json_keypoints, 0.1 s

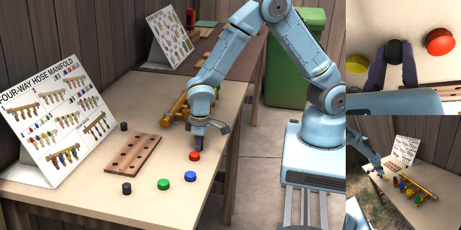R 453 246 19, 0 0 -100, 0 100 0, 24. Camera 204 1311 662, 27 -86 -44, -95 -30 0
{"arm": {"points": [452.4, 245.9, 139.4, 452.8, 224.5, 19.4, 452.9, 268.1, 19.5]}}

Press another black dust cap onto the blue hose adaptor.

{"arm": {"points": [452.1, 246.2, 139.5, 452.7, 230.2, 19.5, 452.8, 263.0, 19.6]}}
